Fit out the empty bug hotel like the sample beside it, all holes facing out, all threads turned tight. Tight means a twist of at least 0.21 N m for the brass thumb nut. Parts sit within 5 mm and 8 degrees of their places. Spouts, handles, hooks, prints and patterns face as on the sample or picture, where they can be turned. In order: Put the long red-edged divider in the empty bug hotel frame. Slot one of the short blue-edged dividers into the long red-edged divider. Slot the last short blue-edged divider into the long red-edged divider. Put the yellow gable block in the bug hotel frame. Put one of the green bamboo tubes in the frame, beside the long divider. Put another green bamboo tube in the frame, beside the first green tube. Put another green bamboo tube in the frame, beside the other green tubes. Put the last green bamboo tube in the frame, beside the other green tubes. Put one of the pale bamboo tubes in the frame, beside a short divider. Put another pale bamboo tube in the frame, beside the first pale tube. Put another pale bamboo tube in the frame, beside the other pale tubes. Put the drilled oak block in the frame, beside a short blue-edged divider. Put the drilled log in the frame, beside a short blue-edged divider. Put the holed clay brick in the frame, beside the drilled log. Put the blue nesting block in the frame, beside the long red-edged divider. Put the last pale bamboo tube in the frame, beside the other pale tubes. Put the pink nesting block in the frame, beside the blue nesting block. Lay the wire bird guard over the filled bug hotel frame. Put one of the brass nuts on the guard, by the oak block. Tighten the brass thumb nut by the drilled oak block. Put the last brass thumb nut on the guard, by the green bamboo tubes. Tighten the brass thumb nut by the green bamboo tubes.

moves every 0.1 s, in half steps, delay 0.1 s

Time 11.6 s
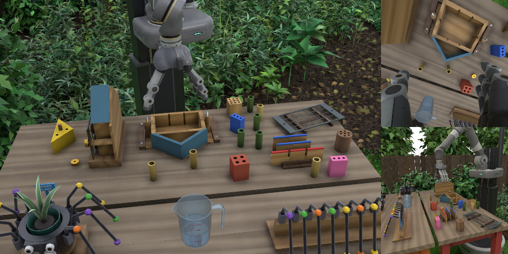C534 R481655526500600500590500543153t500408676i530590678m500590678r470590678e475523601

hold
Ri500503499r500503499
Ri500513494r500513494
Ri500520490r500520490
Ri500527483r500527483
Ri500521485r500521485
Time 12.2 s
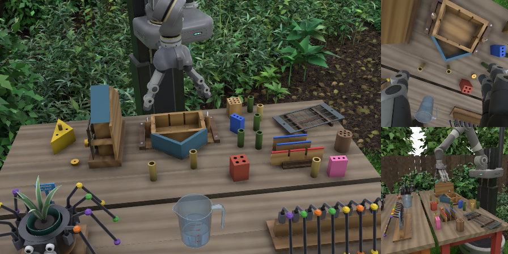C534 R481655526500600500590500543153t500407676i530611668m500590678r470611668e475523601

Ri500513490r500513490
Ri500507494r500507494
hold
Rt500501500m500499500
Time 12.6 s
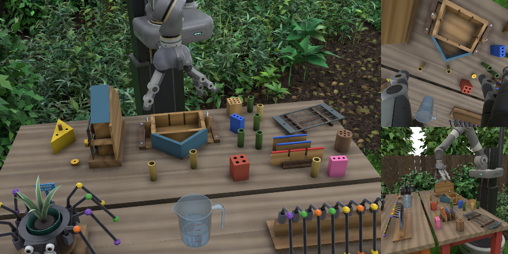C534 R481655526500600500590500543153t500407676i530624657m500590678r470624657e475523601

R502494499t500509500m500491500
R504486499500502500500t500512500m500488500
R507484500500504500500t500511499m500489499
R509486499500506500500t500509499m500490499
R522494497500512500500t500507500m500489500
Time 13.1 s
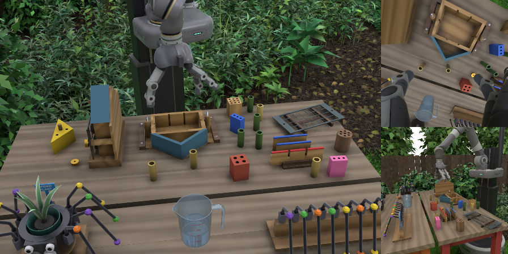C534 R482653526500600500591500541133t500420676i530625657m500576678r470625657e475522603

R537506495500522500500t500507500m500488500
R555518493502530499500t500507500m500488500
R571528492501538497500t500507500m500488500
R580532491499544498500t500508500m500488500
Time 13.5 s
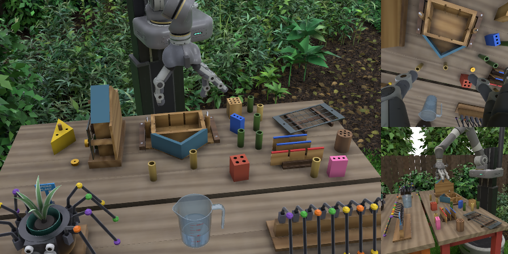C534 R492655524501600501597499523111t500428676i530625657m500562678r470625657e481525600

R582532489499544498500t500508499m500488500
R582532489499544498500t500509500m500488500
R580534491501546497500t500509500m500488500
R580532491498544497500t500510500m500488500
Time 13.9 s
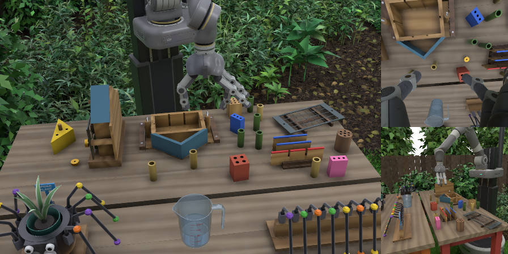C534 R510662522501600500599499488087t500437676i530625657m500547678r470625657e492530594

R580532491498544497500t500510500m500488500
R580532491499544498500t500510500m500488500
R579532489499544498500t500510500m500488500
R582532489498544497500t500511500m500489500
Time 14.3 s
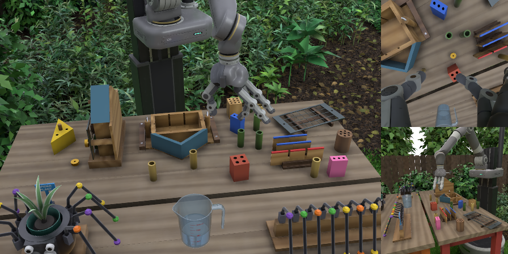C534 R528670520502600499589498454061t500448676i530625657m500533678r470625657e504537591

R580532491498544497500t500512500m500495500
R580532491497544499500t500512500m500497500e565540500
R580532491497544499500t500512500e567544504
R583534491498544497500t500513500e563546504
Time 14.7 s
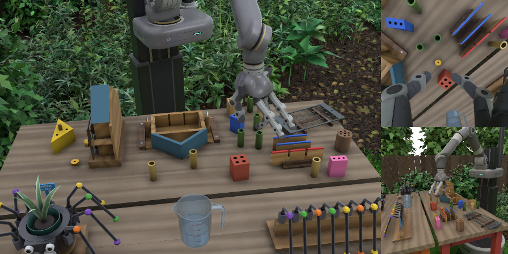C534 R546677517502600497568496427041t500461676i530625657m500525678r470625657e518547591

R580534491498544497500t500502499m500497499e558550505
R579532489496544498500t500508497i500496503m500485495r500496503
R580532491497544499500t500505500i500500501m500499500r500500501
R576530491497540499500t500508498i500499501m500492497r500499501
